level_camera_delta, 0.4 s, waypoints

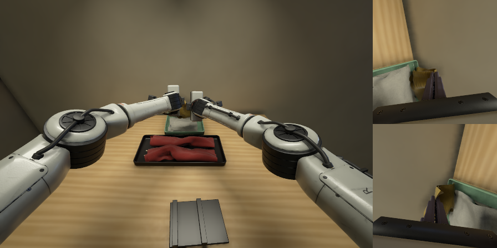R 24 350 696, -15 40 91, 0 92 -40, 3. L -57 323 694, -3 40 92, -1 -92 40, 2. Base. Head 0 34. Camera 453, 0 57 82, 100 0 0

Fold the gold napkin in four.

R499506489492500499503 L500507490491500500499 B500500500 E500501
